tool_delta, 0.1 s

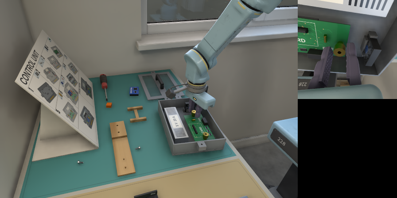R 160 450 590, 0 100 0, -49 0 87, 25. Base. Camera 495, 0 57 82, 100 -1 0

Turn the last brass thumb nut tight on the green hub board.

R506499500500500446500 B500500500
